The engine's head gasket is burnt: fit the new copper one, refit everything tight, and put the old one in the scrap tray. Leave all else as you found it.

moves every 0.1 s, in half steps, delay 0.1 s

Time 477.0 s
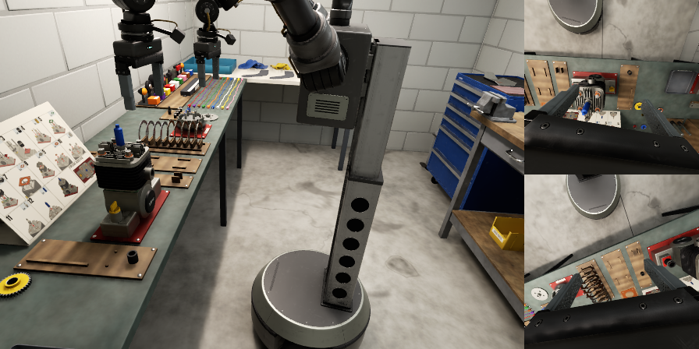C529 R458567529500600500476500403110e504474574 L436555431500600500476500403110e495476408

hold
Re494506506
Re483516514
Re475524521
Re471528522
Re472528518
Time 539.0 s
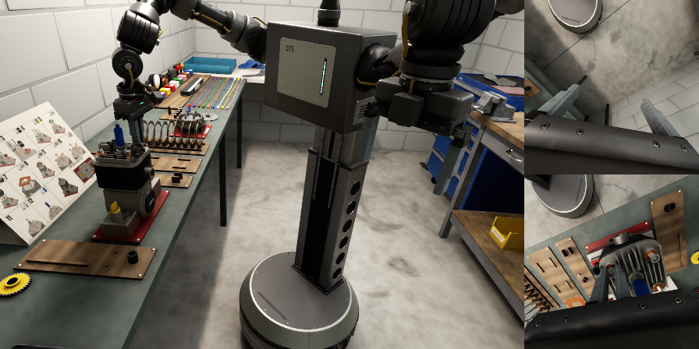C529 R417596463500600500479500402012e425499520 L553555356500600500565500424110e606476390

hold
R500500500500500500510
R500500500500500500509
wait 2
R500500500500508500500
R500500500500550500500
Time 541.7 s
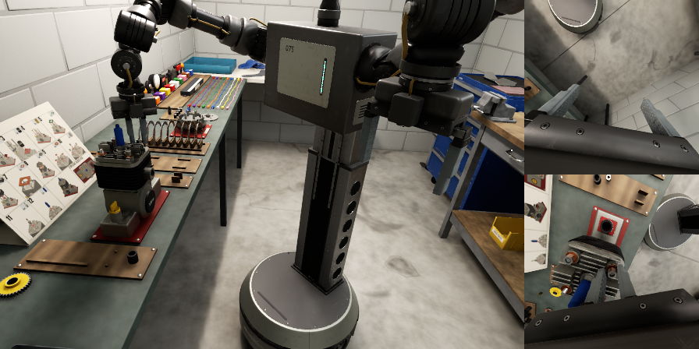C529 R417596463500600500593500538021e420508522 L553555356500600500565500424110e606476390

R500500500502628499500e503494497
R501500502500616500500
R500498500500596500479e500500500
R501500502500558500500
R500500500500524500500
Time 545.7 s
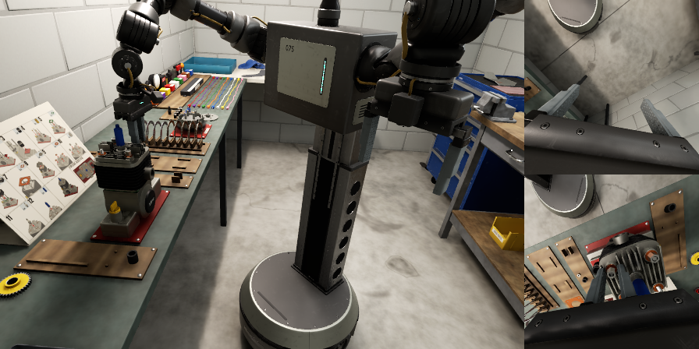C529 R417595463500600500480500402021e425500520 L553555356500600500565500424110e606476390

R498500501500550500500
R500500500500596500500
R501500502500624500500
R501500502500632500500
R500498500500632500500
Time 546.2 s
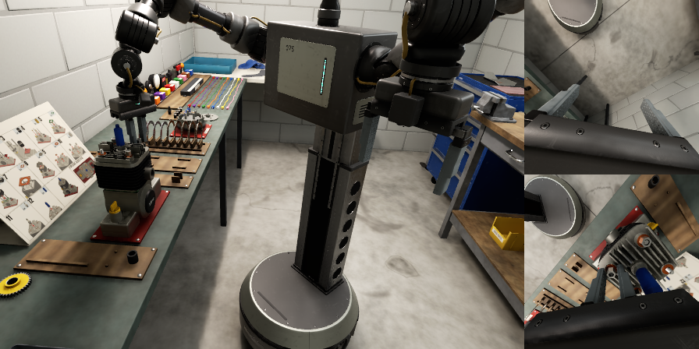C529 R417595463500600500433500426021e423503521 L553555356500600500565500424110e606476390

R500500500500632500500
R500500500500632500500e494512502
R500500500500630500500e500502500
R500500500500630500500e502496499
R502500499500632500500e500500500
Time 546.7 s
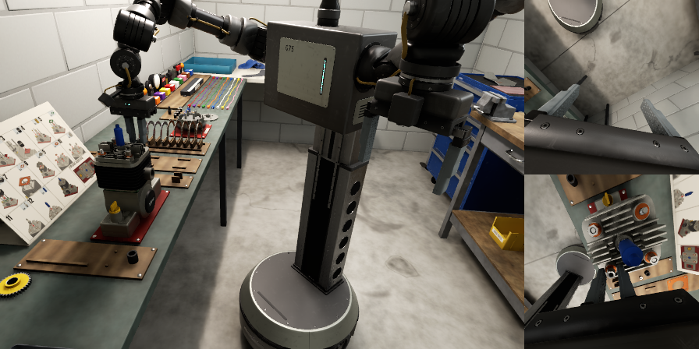C529 R416595463500600500404500528021e421507522 L553555356500600500565500424110e606476390

R500498500500634500500e500498500
R501500502500632500500e500500500
R501500502500632500500
R500500500500630500500e500502500
R500500500502630499500e501500497
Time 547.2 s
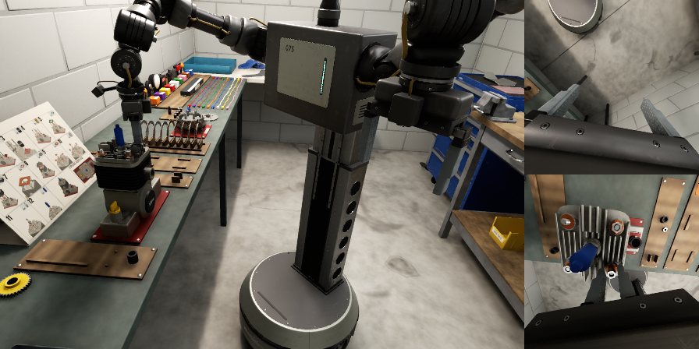C529 R417595463500600500484500599021e420508522 L553555356500600500565500424110e606476390

R500500500500630500500e503494497
R501500502500632500500e499502498
R501500502500630500500e500500500
R500500500500632500500e500502500
R500500500500632500500e502496499
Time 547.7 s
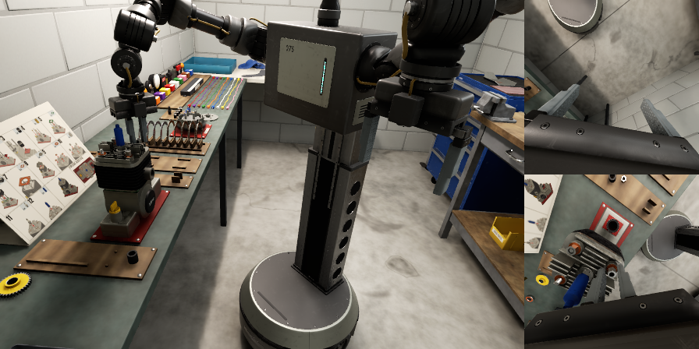C529 R417595463500600500582500558021e420508522 L553555356500600500565500424110e606476390

R500500500500632500500e500500500
R500498500499630498500e501496502
R500500500499616498500
R501500502500594500479
R501500502500558500500
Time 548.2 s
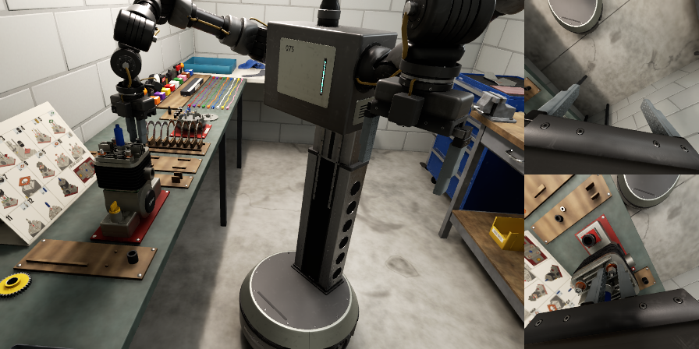C529 R417595463500600500589500454021e420508522 L553555356500600500565500424110e606476390

R500500500500524500500
hold
hold
hold
R498500501500492500500
